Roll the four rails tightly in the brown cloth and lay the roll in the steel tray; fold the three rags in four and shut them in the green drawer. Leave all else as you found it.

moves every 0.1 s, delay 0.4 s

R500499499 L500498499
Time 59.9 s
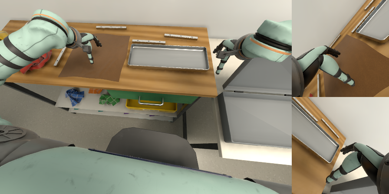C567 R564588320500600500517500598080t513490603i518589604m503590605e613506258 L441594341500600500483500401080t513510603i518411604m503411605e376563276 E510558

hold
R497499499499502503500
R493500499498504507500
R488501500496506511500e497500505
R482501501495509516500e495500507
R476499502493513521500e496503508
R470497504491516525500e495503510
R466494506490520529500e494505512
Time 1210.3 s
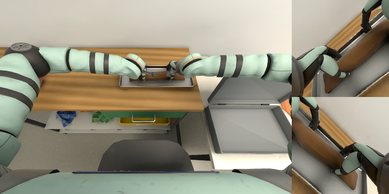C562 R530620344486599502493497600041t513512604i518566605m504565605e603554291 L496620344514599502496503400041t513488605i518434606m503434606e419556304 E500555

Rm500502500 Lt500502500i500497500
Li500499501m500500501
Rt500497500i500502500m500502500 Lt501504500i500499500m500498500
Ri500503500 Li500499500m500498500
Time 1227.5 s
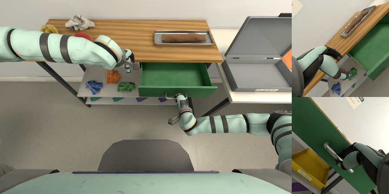C562 R544649322500582557499443582000t514536603i518544604m507541604e608589266 L482596337512599507488508401050t513492604i518429605m503430605e401540297 E500555

R502496488
R502496488
R502496488e503499498
hold
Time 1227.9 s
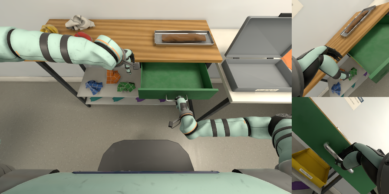C562 R544649318500582557499443582000t515536603i518544604m507541604e609590264 L482596337512599507488508401050t513492604i518429605m503430605e401540297 E500555

R502496496
hold
hold
R503496494
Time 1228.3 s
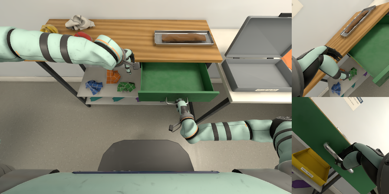C562 R544649314500582557499443582000t515536603i518544604m507541604e610590263 L482596337512599507488508401050t513492604i518429605m503430605e401539297 E500555

R503496491
R502496490m498491495
R503496491
R503496491
R503496490m501495497
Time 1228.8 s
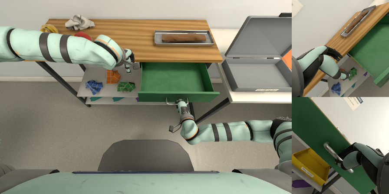C562 R544649313499582557499443582000t515536603i518544604m507541604e610591262 L482596337512599507488508401050t513492604i518429605m503430605e402539297 E500555

R503496490
R503495491
R503495494
hold
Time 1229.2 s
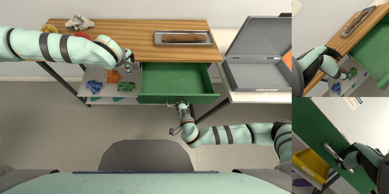C562 R544649310499582557499443582000t514536602i518543604m502539604e610591260 L482596337512599507488508401050t513492604i518429605m503430605e402539297 E500555

hold
Rt500514494i498489495m501497498
Rt501500500i500499500m500499500
Rt500499500i501501500m500501500
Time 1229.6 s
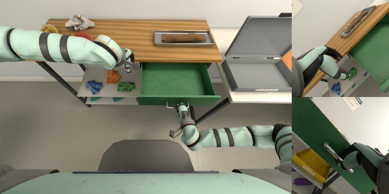C562 R544649308499582557499443582000t514536602i518544604m503540604e611592259 L482596337512599507488508401050t513492604i518429605m503430605e402539297 E500555

Rt500499500i502501500m500502500
Rt499499499i500501499m500502499
Rt499499499i500502499m500502499
R500498498t499491500i500509500m500509498
Rt498488501i500511501m500512500
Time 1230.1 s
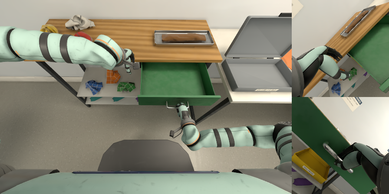C562 R544648308500582557499443582000t515533603i518546605m503542605e611592259 L482596337512599507488509401050t513492604i518429605m503430605e401540297 E500555

Ri499508501m500514500
Rt499497501i499502500m501508501
Rt500496501i499504500m501506501
Rt500496500i500505500m500504500
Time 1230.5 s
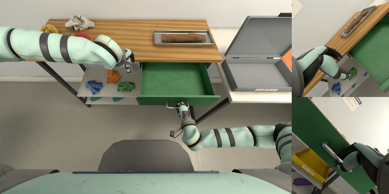C562 R544648308499582557499443582009t514529603i519551605m503548604e611592259 L482596337511599507488509401050t513492604i518429605m503430605e401540298 E500555

Rm500503500
Rt500497500
hold
hold
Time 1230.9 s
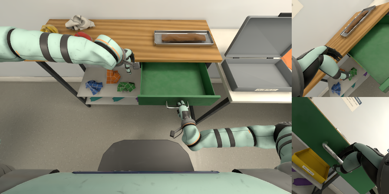C562 R544648308500582557499443582026t513521604i518558605m504560605e611592259 L482596337512599507488509401050t513492604i518429605m503430605e401540298 E500555

R500495497 L495499496500502500500t500499500i500501500
R500490494 L487499491500506501500
R499487491e503496499 L481498488500510501500m500501500
R499487490e503496499 L478498487500511501500i500501500
R500487491t500499500i500501500m500501500e504497497 L478499487501510501500t500497500i500501500
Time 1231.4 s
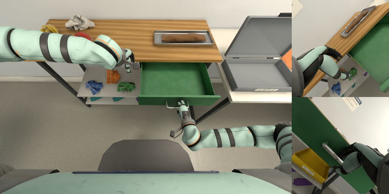C562 R544648308500582557499443582032t513517604i518562605m503562605e611592259 L482596337512599507488509401050t513492604i518429605m503430605e401540298 E500555

R500486491e504497497 L480500487500510501500t500492500i500505500m500502500
R501484495498498500500 L480499488500510502500t500497500i500502500m500501500
R504481502495494500500 L480499488500510502500t500501500m500501500
R506478507493491499500 L480499488500510501500t500502500m500501500
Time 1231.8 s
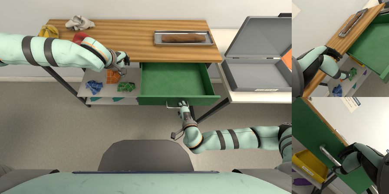C561 R544643304499582557499443582032t513517604i518562605m504562605e613590257 L473596332511599506473509404048t513491604i518430605m503430605e390539289 E500555

R506477508492490498500 L480499487500510501500
R505477508492489498500e513456513 L479499487500510501500t500498500i500501500
R505477508492489499500e512453511 L479499487499510501500t500499500m500501500
R506477508491490499500 L479499487499510502500t500498500i500502500
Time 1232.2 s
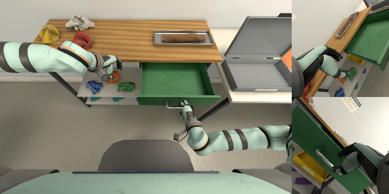C561 R545637303497584554496446584034t513516604i518563605m503563605e616585259 L465596328509599505460509409042t513487604i518433605m503431605e383537282 E500555

R506477508491490499500 L480500488500510502500t500492500i500505500m500503500
R505476509492489498500 L480500488500511501500t500499500i500501500m500501500
R503474511493488497500 L480499487500510501500m500502500
R502473512494487496500 L480499487500510502500i500499500
